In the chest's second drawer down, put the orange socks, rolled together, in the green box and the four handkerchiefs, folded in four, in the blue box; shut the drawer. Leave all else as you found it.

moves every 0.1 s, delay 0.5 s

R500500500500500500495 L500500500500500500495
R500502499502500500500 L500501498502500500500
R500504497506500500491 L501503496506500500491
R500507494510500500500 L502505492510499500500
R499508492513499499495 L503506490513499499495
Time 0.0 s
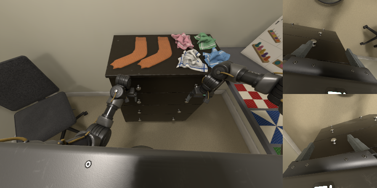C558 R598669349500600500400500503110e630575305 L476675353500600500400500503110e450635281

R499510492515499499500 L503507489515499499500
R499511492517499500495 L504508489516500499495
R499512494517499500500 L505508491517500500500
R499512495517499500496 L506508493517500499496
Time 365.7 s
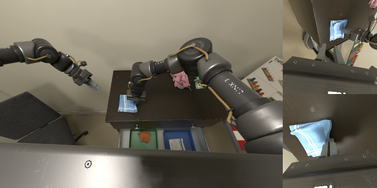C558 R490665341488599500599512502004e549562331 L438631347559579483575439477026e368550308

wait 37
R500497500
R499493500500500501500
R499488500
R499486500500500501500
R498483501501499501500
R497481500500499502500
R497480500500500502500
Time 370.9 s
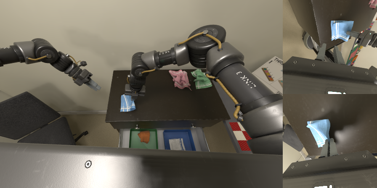C558 R486648340481598501598519503003e553551333 L438632346559579482575439477026e368550307

R503483489503499505500e517488501
R503485489502499505500
R502488491502500504500
R501493494
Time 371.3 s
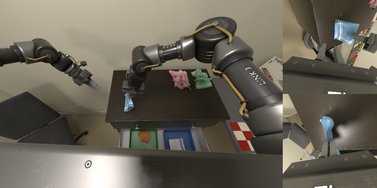C558 R484639338475597503597525503003e557547333 L438632346559579482575438477026e368550307

hold
hold
hold
hold
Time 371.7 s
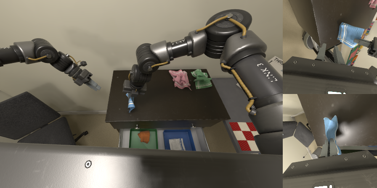C558 R485634334469595506595530504003e563543334 L438631347559579482575439477026e368550307

hold
hold
hold
hold
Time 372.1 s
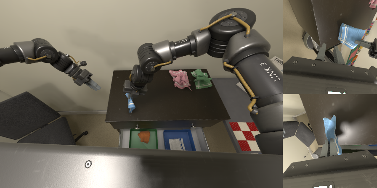C558 R485633334469595506595531504003e563543333 L438631346559579482575439477026e368550307

hold
hold
hold
hold
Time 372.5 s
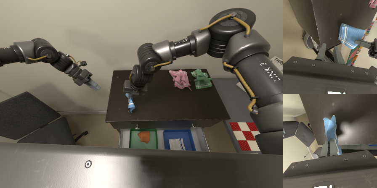C558 R485633334469595506595531504003e563543334 L438631347559579483575439477026e368550307

hold
hold
hold
R503499492501500501500
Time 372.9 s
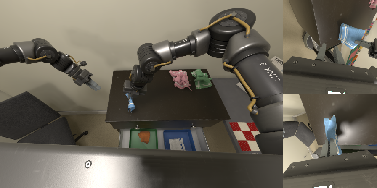C558 R485634334469595506595531504003e563543333 L438631346559579483575439477026e368550307

R506498484501499502500
R510497477501499504500
R512496472501499505500
R513496468501500505500
R513496466501500505500
R514496465501499505500e515501499
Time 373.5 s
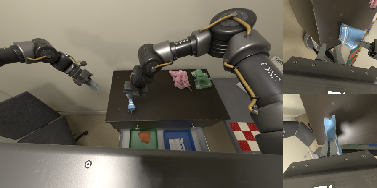C558 R486633331468594507595532505003e565543333 L438632346559579482575438477026e368550307

R514497465501499505500
R515500466500499505500
R515503465500500505500
R516508463500500505500
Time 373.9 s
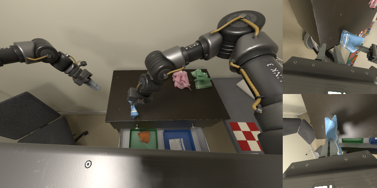C558 R491632319461592508592538506003e571544334 L437631346559579482575439477026e367550307

R516513462500499505500
R516518463499499505500
R516521466499499504500
R515523474500500503500
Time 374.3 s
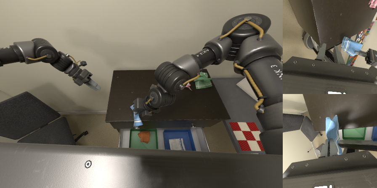C558 R498632303454588509589546507003e576547333 L438631346559579482575439477026e368550307

R515524483
R513528490501500500500
R512533494501500499500
R511538495501500498500e536551470
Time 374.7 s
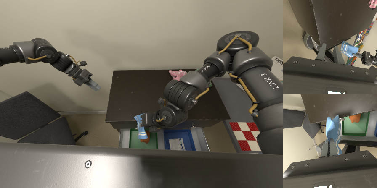C558 R504638291449586508586551508003e580561332 L438631347559579483575439477026e368550307

R510541496501500498500e536549464
R510542497501500498500e536547459
R511543497501500498500e536544455
R513541498502500498500e531535457
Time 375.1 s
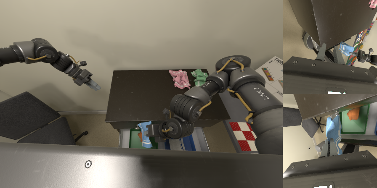C558 R509649286448585508586551508003e591581325 L438631346559579483575439477026e368550307

R514538499502501498500
R517534499502501497500
R521531499501501496500
R526530500501501495500
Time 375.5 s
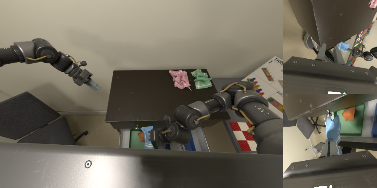C558 R513666284451587509587548508003e605599310 L438632346559579483575439477026e368550307

R531529500501501495500
R535528499501501494500
R538526498500501493500
R539526499500501492500e515496488
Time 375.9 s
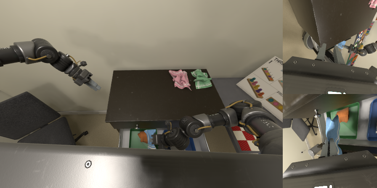C558 R521682284456589512590543508003e614608297 L438632347559579483575439477026e368550307

R537525499501501492500e513496489
R534523499501501492500
R532522499501501493500
R527521499500501494500
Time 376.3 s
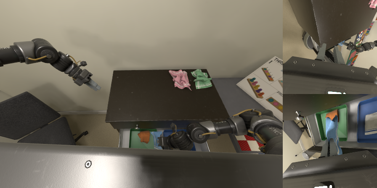C558 R533691284463592513593536508003e622609289 L437631347559579483575439477026e368550307

R523520499499501494500
R521519500499501493500
R520519501499501493500
R518518501498501493500
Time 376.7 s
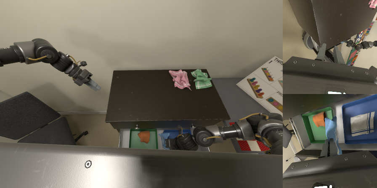C558 R548702284474595514596525507003e627608284 L438632346559579483575439477026e368550307

R517517501498501494500
R516515502498501494500
R515514501499501495500
R512512501499501496500
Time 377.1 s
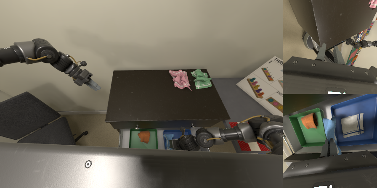C558 R557710284483598513598517505003e627609283 L438632346559579482575439477026e368550307

R509509500499500496500
R505505501
hold
hold
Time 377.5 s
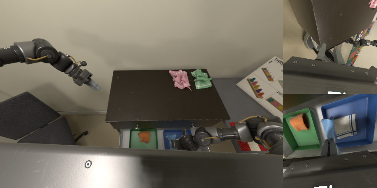C558 R563716284490599511599510504003e625610283 L438632346559579483575439477026e368550307

hold
hold
hold
hold
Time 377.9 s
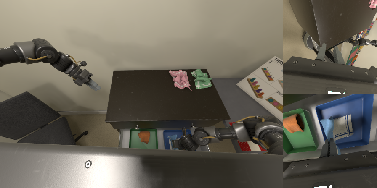C558 R565718285493599510600507504003e624611283 L438632346559579483575439477026e368550307

hold
R500504500
R501508499501501500500
R502511499
R504511499501500501500
R505511499501500502500
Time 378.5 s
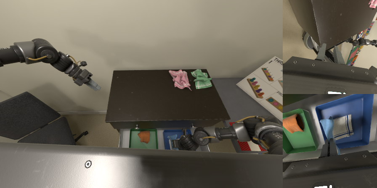C558 R565718285493599511600507504003e624611284 L438632346559579482575439477026e368550307

R508510499501500502500
R511509499502500503500e505499496
R513509500502500504500
R513510500501499503500
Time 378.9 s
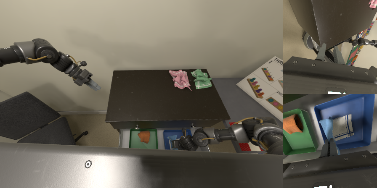C558 R566722284492599512600508503003e624612282 L438632346559579483575439477026e368550307

R512510500500499503500
R512511499
R513511499500500502500
R512511499500500502500
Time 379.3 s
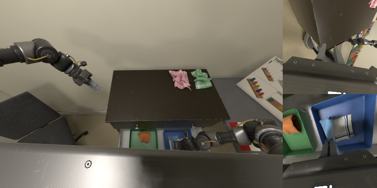C558 R570726284488598514599512503003e625612280 L438631346559579483575439477026e368550307

R512511499500500502500
R513512499500500502500
R513512500
R513512500500500502500
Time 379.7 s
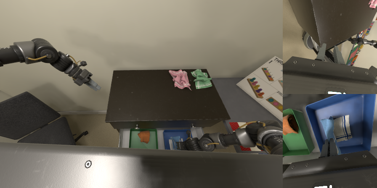C558 R574730284485598513599514504003e627612278 L438631346559579483575439477026e368550307

R512512500
R512512499500499502500
R512512499499499502500
R512513500499499502500
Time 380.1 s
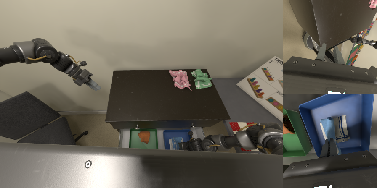C558 R579735284483598513598517504003e627613276 L437631347559579483575439477026e368550307

R512513500498499502500
R512513501498499503500
R513513501498499503500
R512512501498499502500
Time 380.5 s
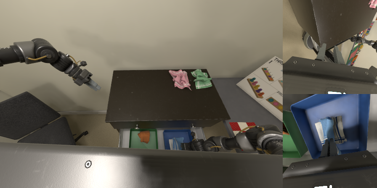C558 R584740284480597512598520505003e626615275 L438631347559579483575439477026e368550307

R510511501498499502500
R510510501
R509510500499500502500
R508509501498499502500
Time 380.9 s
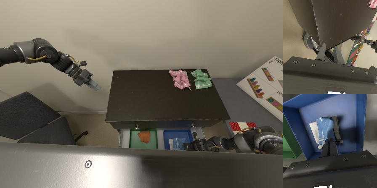C558 R590746284476597509597524506003e624617273 L438631346559579483575439477026e368550307

R508509501
R508507500498499501500
R506507499
R505505501499499501500
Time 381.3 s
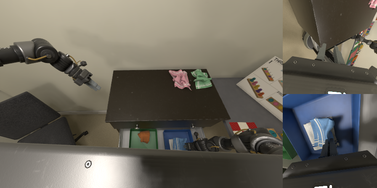C558 R593749284474596507596526506003e621620272 L438631346559579483575439477026e368550307

R504505501499499501500
hold
hold
hold
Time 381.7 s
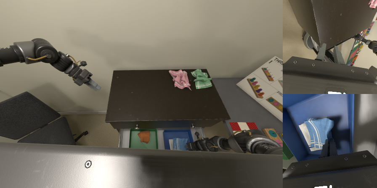C558 R596753285471596504596528506003e618623272 L437631346559579483575439477026e368550307

R500500499500500500519
hold
hold
hold
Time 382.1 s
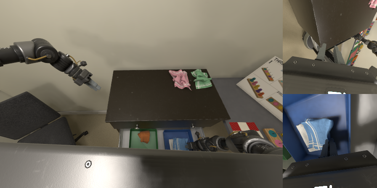C558 R597754285471596503595529507003e616624272 L438631346559579483575439477026e368550307

hold
hold
hold
hold
R501498500
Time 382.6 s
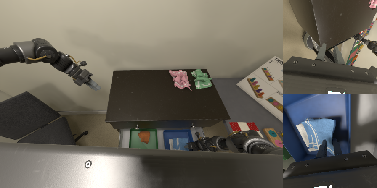C558 R597754285471596503595529507022e616624272 L438631347559579483575439477026e368550307

R502496500
R504494500
R504492500
R504490500
R504487500501501500508
R503476496503503500500
R504463493505505499513
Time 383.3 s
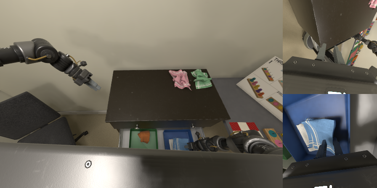C558 R597752285471596503595529507022e617623272 L438631346559579483575439477026e368550307

R503454492507507500500e543462490
R503452491507508501500
R504453492506509502500
R506454494505509502500
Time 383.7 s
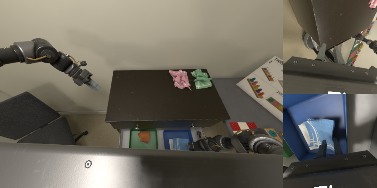C558 R599748284471596504596529506023e624617272 L438631346559579482575439477026e368550307

R506457496504508503500
R506460496504507503500
R506466497503506503500
R505473497502505503500
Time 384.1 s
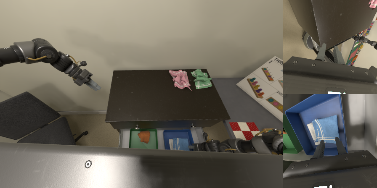C558 R600731281472595515596528500035e640603267 L437632347559579482575439477026e368550308

R503484499502503502500
hold
L500500500
hold
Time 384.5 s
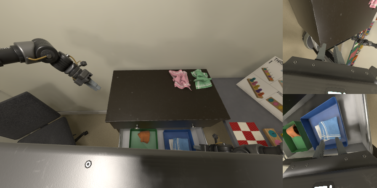C558 R603714280471593524594532491035e650591260 L438632346559579482575439477026e368550307

hold
R502491500500502501500
R505482501500505501500
R508472503500507501500
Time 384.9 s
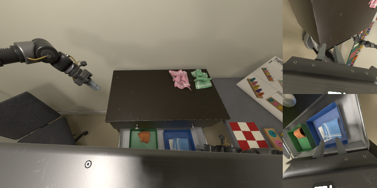C558 R604708279470592527593534488035e652588257 L438632346559579482575439477026e368550307

R509467503500508502500
R510462504500509503500
R511459504500510503500
R511457504500510503500
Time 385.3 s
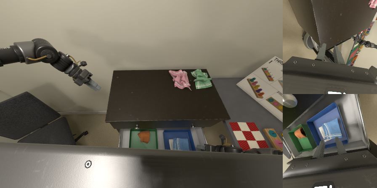C558 R605704279471591528593534484035e654585256 L438632346559579482575439477026e368550307

R512456506500511503500
R510458506500512503500
R508460507500512503500
R506464507500512504500
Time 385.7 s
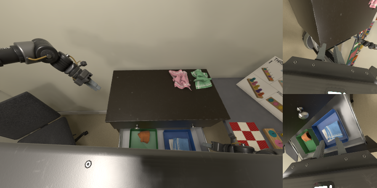C558 R609688281471591531589537473035e659573249 L438632346559579482575439477026e368550307

R504468508499513504500
R502473510496512504500
R501475513493512504500
R501476518491512505500
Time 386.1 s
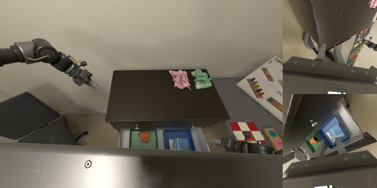C558 R613674283473590535582540460035e662559240 L438632346559579482575439477026e368550307

R499477522489512505500
R499478526488513505500
R499479529488514505500
R500481530488514505500
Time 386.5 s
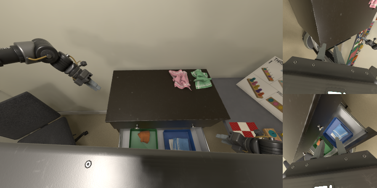C558 R614662287474590535572542445035e662551235 L438632347559579483575439477026e368550308

R499483531487514505500
R498486532487515506500
R497489533487515505500
R498493532489515504500e495509537
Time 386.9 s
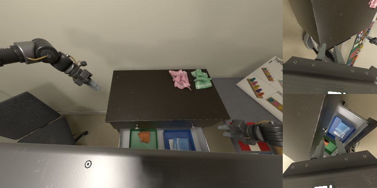C558 R613653297474593526558537427035e662552238 L438632346559579483575439477026e368550307

R498496532491515503500
R498499532493517500500
R497501532495518498500
R497501535496519496500
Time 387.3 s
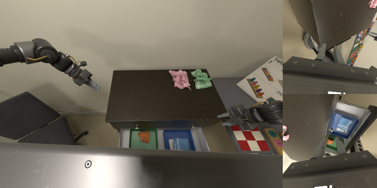C558 R613647309471594515539526412035e661556250 L438632346559579483575439477026e368550307

R497502536496519496500
R495502537496519496500
R495503537496519496500
R495503537496519496500e481504540
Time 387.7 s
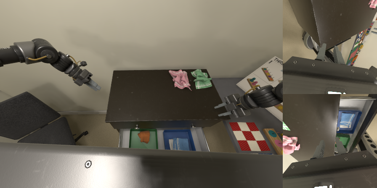C558 R612646322473595512518517403035e658560264 L438632346559579483575439477026e368550307

R495503537497519495500
R495502537497519495500
R494504535497519496500
R495504533496518497500
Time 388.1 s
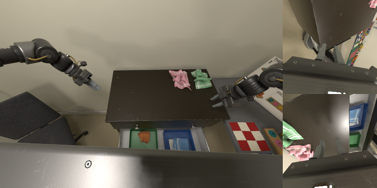C558 R610647337481597512492511401035e653563278 L438632346559579483575439477026e368550307

R496505532497517497500
R497504530497515497500e474498531
R497505528497515496500e473493530
R498505525497513497500
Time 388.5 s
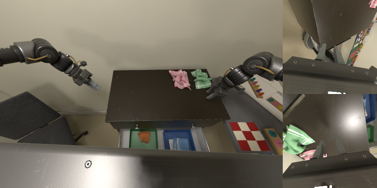C558 R608648351490599511467507406035e644564293 L438631346559579483575439477026e368550307

R500508522498512497500
R501515520497511497500
R501522518497510498500
R501524516497508498500
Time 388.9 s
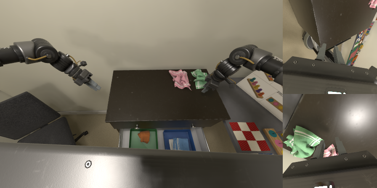C558 R606651365497600507445505417035e633564306 L437631346559579483575439477026e367550307

R501522512498507498500
R500513507
hold
hold
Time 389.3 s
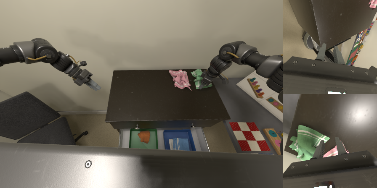C558 R606656372500600504435503424035e622566315 L438631346559579483575439477026e368550307

R500500499
hold
hold
hold
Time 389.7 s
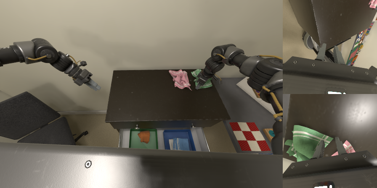C558 R607662375502600502430503428035e614570319 L438631346559579482575439477026e368550307

R499500501
hold
hold
hold
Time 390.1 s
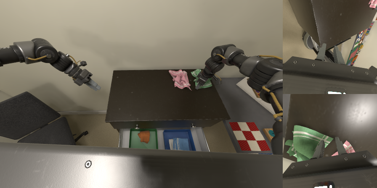C558 R606662375502600502430503428035e614570319 L438631346559579483575439477026e367550307

R500501500
R500504500
R500508499
R500510499
